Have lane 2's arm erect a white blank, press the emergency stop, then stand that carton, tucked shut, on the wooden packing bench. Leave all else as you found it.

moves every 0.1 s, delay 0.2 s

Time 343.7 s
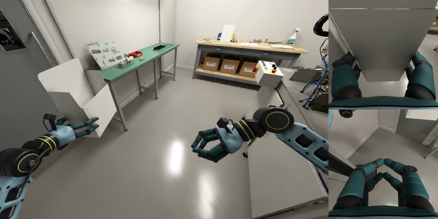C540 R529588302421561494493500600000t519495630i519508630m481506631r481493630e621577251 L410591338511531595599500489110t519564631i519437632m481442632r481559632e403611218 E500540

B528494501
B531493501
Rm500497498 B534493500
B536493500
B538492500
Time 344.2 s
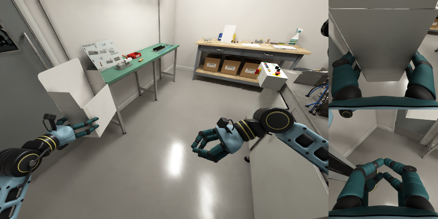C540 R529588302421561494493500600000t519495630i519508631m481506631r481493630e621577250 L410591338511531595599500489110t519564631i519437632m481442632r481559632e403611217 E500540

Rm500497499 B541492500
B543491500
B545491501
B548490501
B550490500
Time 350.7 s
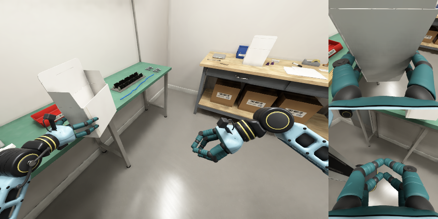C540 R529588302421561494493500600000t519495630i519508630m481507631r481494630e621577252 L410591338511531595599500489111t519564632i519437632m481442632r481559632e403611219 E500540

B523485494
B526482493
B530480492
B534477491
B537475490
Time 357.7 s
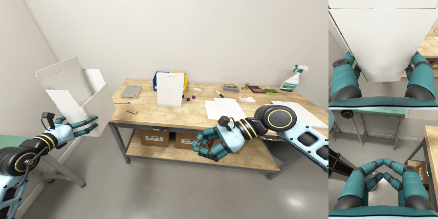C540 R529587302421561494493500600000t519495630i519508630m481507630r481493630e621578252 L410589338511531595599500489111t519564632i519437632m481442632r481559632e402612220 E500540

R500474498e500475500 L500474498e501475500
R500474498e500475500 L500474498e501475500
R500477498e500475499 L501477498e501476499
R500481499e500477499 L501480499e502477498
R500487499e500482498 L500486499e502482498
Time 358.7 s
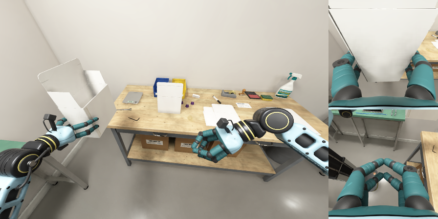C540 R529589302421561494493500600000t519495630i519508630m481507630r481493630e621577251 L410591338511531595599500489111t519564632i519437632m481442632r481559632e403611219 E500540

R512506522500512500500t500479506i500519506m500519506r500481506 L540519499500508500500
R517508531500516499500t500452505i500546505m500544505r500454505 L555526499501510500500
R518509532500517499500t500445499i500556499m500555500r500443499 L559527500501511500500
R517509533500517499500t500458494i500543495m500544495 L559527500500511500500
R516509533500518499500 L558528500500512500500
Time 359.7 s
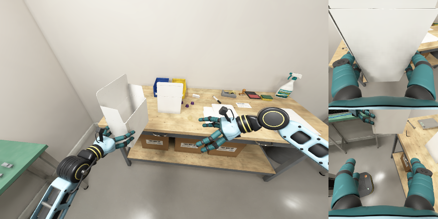C540 R540595326426563525533501595112t519433631i519567631m481566631r481434631e622576250 L450611339534531589593501464111t519564632i519437632m481442632r481559632e413616219 E500540

R516508533500518499500 L558528500500511500500e517509514
R515508533500518499500 L558529500500512500500e515507516
R515508533500518498500 L557528500500512499500
R514508533501517498500 L557528500500512499500
R514508531501516499500 L557528500500512500500
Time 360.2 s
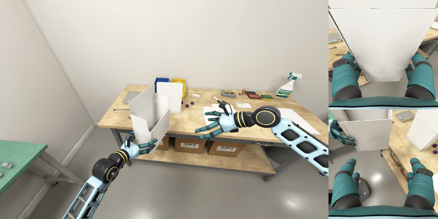C540 R548599342436564543556501583112t519434631i519566631m481566631r481434631e620579253 L477624339549531582586501449111t519564632i519437632m481442632r481559632e421620223 E500540

R509505521501512499500 L557529500500512500500
R505502510 L554527499500511500500
L537518498
L517508498500504500500
R498499498500500500500
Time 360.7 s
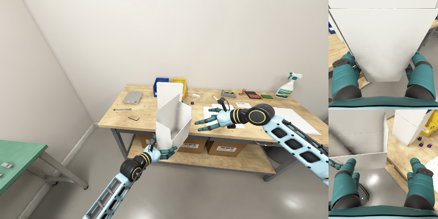C540 R553602353446564554570500571112t519434631i519566631m481566631r481434631e617582256 L502637339562531572576501435111t519564632i519437632m481442632r481559632e428623233 E500540

hold
hold
hold
hold
R499499498 L499499499
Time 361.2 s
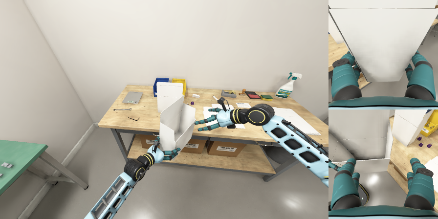C540 R553602353446564554570500571112t519434631i519566631m481566631r481434631e617582257 L505639339563531571574501433111t519564632i519437632m481442632r481559632e429623235 E500540

L499499500500500499500
L498499500
R498499498
hold
hold
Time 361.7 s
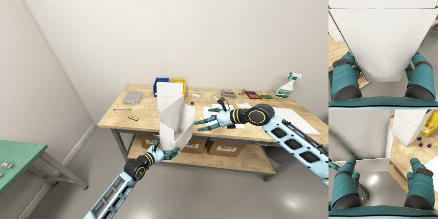C540 R553602353446564554570500571112t519434631i519566631m481566631r481434631e617582257 L505638340563531571574500433111t519564632i519437632m481442632r481559632e429623236 E500540

hold
B501498501
B503493503
B506486507
B510479511
B513472514
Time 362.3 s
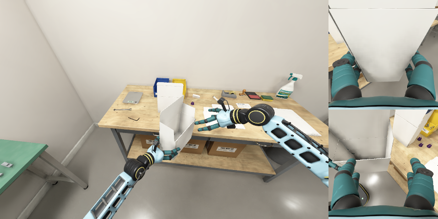C540 R553602353446564554570500571112t519434631i519566631m481566631r481434631e618582256 L505638340564531571574500433111t519564632i519437632m481442632r481559632e429623236 E500540

B516465517
B519459520
B522454523
B524449525
B525445527
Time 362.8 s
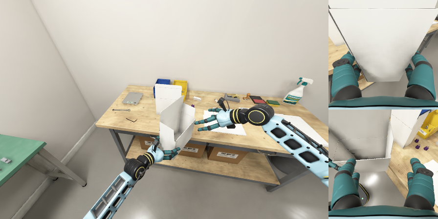C540 R553602353446564554570500571112t519434631i519566631m481566631r481434631e616582255 L505638340563531571574500433111t519564632i519437632m481442632r481559632e427623236 E500540

B527442529
B528440530
B529439530
B529439530
B529439530
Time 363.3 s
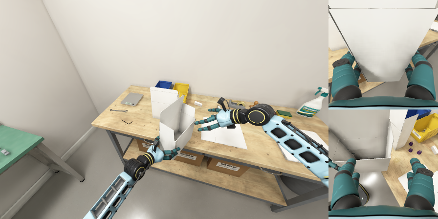C540 R553602353446564554570500571112t519434631i519566631m481566631r481434631e614582254 L505638340563531571574500433111t519564632i519437632m481442632r481559632e426623236 E500540

B529441530
B527443529
B525446527
B523450524
B521455522
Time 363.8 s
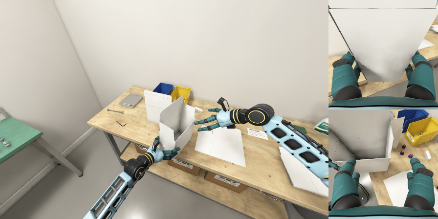C540 R552602353446564554570500571112t519434631i519566631m481566631r481434631e614582254 L504639340563531571574500433111t519564632i519437632m481442632r481559632e425623235 E500540

B519460520
B516466517
B513473513
B509480510
B506487506
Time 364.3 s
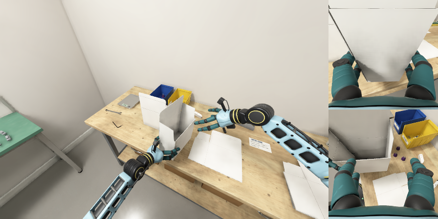C540 R552602352446564554570500571112t519434631i519566631m481566631r481434631e615582255 L504639339563531571574500433111t519564632i519437632m481442632r481559632e426623235 E500540

B502494503
hold
hold
hold
hold
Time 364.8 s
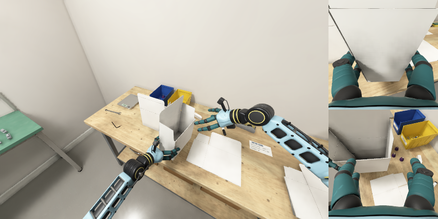C540 R552602352446564554570500571112t519434631i519566631m481566631r481434631e617582256 L504638339563531571574500433111t519564632i519437632m481442632r481559632e428623235 E500540

hold
hold
hold
hold
hold
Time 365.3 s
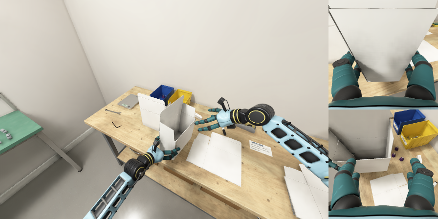C540 R552602353446564554570500571112t519434631i519566631m481566631r481434631e617582256 L505639340563531571574500433111t519564632i519437632m481442632r481559632e428623236 E500540

hold
hold
R497502501 L499511499
R494505503 L498523500
R492508505 L498531500
R491508506 L497531500
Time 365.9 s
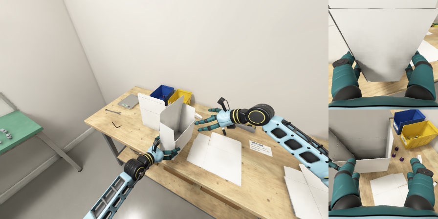C540 R552602353446564554570500571112t519434631i519566631m481566631r481434631e617582257 L505639340563531571574500433111t519564632i519437632m481442632r481559632e428623236 E500540

R492508506 L498524500
R492507505 L498517499
R493508504 L499511499
R493507504 L499508498
R495505503
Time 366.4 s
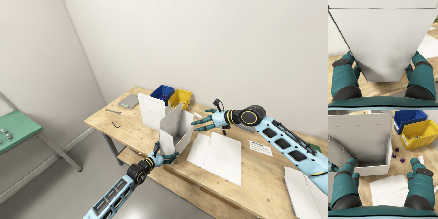C540 R549606356446564554570500571112t519434631i519566631m481566631r481434631e614585259 L505652340563531571575500433111t519564632i519437632m481442632r481559632e426622239 E500540

R497502501
hold
hold
R482504514499499500500
R465509530499499499500
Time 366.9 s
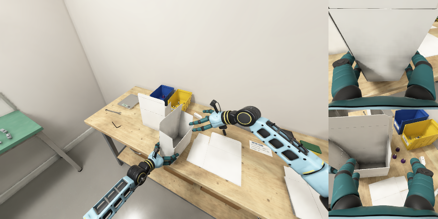C540 R548608357446564554570500571112t519434631i519566631m481566631r481434631e613587261 L504654340563530571574500433111t519564632i519437632m481442632r481559632e426622240 E500540

R452512539498499498500
R450511539499500497500
R457508532
R466504523
R477501511
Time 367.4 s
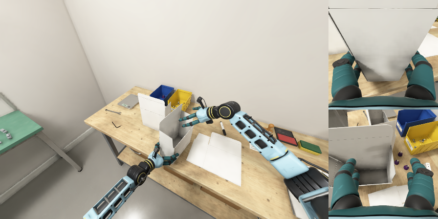C540 R534613370446567551569501572112t519434631i519566631m481566631r481434631e599591275 L504654340563531571575500433111t519564632i519437632m481442632r481559632e426622239 E500540

R484499499
R486500487500499499500
R484502477499498499500
R484507471498497498500
R486513468498496498500
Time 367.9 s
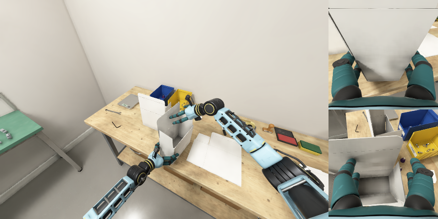C540 R523614374447567551569500572112t519434631i519566631m481566631r481434631e591592281 L504654340563531571574500433111t519564632i519437632m481442632r481559632e426622239 E500540

R492520468498494498500
R497525470498494498500e511506486
R500522477
R501512486
R499485493498499499500
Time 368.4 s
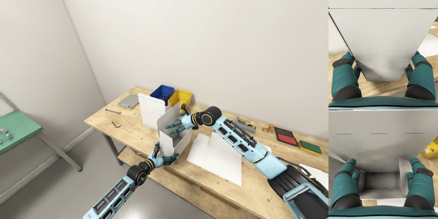C540 R518621361446570546564499577112t519434631i519566631m481566631r481434631e594596276 L505654340564531571574500433111t519564632i519437632m481442632r481559632e426622240 E500540

R496459497497499497500
R493440499497500497500
R489435500498500497500
R483436505497500497500
R476441511497500496500
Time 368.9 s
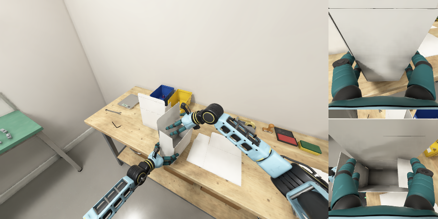C540 R517612358447573543563500578112t519434631i519566631m481566631r481434631e595592278 L504654340563531571574500433111t519564632i519437632m481442632r481559632e426622240 E500540

R467456519
R460473525
R461491525
R468503522
R480517514501500500500e482499505
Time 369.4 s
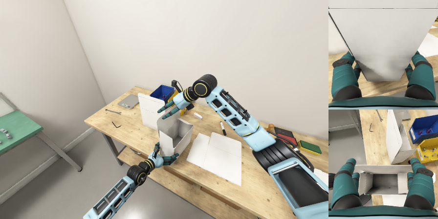C540 R506590364450577540563500578112t519434631i519566631m481566631r481434631e582581293 L505654340563531571575500433111t519564632i519437632m481442632r481559632e426622239 E500540

R493525505e496507498
R508523493e512512492
R519514484
R526506478
R528503476
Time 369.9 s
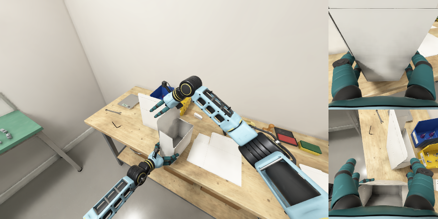C540 R498596369450577540563500578112t519434631i519566631m481566631r481434631e575581295 L505654340564531571574500433111t519564632i519437632m481442632r481559632e426622239 E500540

R527502476500500501500
R523501474502500501500
R513502465507499500500
R503506456513499499500
R495516457518498498500
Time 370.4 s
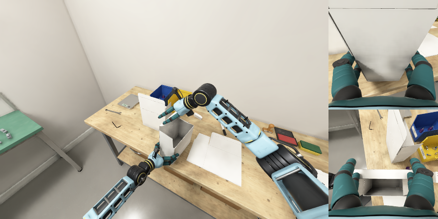C540 R510598359450575542564500577112t519434631i519566631m481566631r481434631e588586287 L505654340563531571574501433111t519564632i519437632m481442632r481559632e426622239 E500540

R491525466519498498500
R493528480518498498500
R498525492516497498500
R508516505515497499500
R516509515513497500500
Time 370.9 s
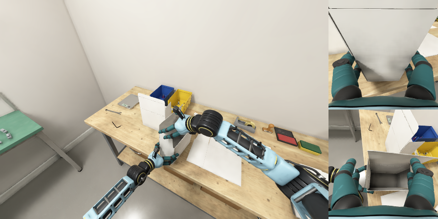C540 R509605345451564559562478575112t519434631i519566631m481566631r481434631e598594275 L504654340564531571574500433111t519564632i519437632m481442632r481559632e426622240 E500540

R521506522511497501500e516493489
R522507524509497502500e514492491
R521512523507498504500e511493493
R519516520503498506500e509496493
R516521514498498510500e508495495
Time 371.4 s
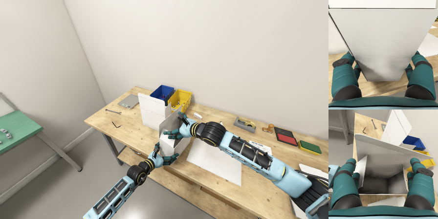C540 R515610352447552568558464573112t519434631i519566631m481566631r481434631e604594268 L504654340563531571574500433111t519564632i519437632m481442632r481559632e426622240 E500540

R514522510494498514500
R511520505491499516500
R509517500490499517500
R506515495490499515500
R505514492491500512500
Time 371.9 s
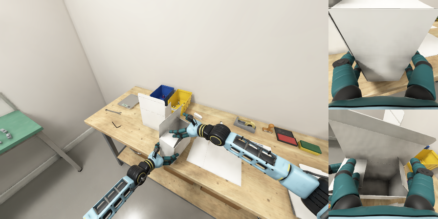C540 R522619358437544564561477576112t519434631i519566631m481566631r481434631e607591266 L504654340563531571574500433111t519564632i519437632m481442632r481559632e426622240 E500540

R503511490493500510500
R503508489496500508500
R502504492
R500502495500500502500
R499501498
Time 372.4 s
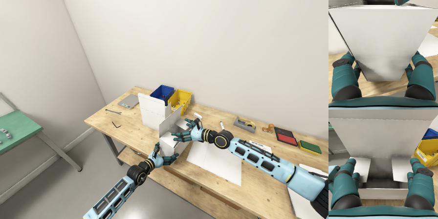C540 R525625355429539559563499577112t519434631i519566631m481566631r481434631e610589263 L504654340563531571574500433111t519564632i519437632m481442632r481559632e426622240 E500540

hold
Rm500499500
Lt500496501i500507502m500516503r500483503
Lt500499500i500502500m500505501r500495501
Rm500499500r500499500 Lt500501500i500499500m500499500r500501500
Lt500503499i500497499m500497500r500503500
Lt500505498i500495498m500495500r500505500
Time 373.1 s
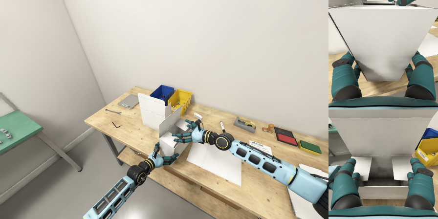C540 R525625355428537559563500577112t519434631i519566631m481566631r481434631e610589263 L504654340563531571574500433112t519564631i519436631m481441631r481559631e426622240 E500540

Rr500499499 Lt500507496i500493497m500488497r500511497
Li500493497m500490497r500509497
Rm500499500 Lt500502499i500497498
L498499497499500501500t500499501i500500499m500498499r500502499
L489494485496498503500i500501500
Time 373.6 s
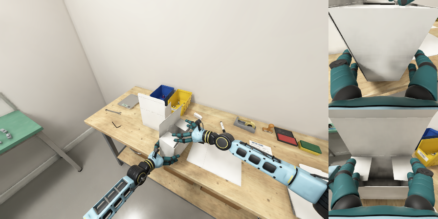C540 R525625355428537559563500577112t519434631i519566631m481566631r481434631e610589263 L504654340563531571574500433112t519572627i519428628m481430629r481570629e426622240 E500540

L479486474492496505500t500495503i500505503m500508502r500493502
L471474478488494505500t500488502i500509503m500513502r500487502
Rm500499501 L469463491484494502500t500487502i500510503
L469455507480494500500t500488501i500510502m500514501r500486501
L470450515478494498500t500492500i500514500m500506500r500494500
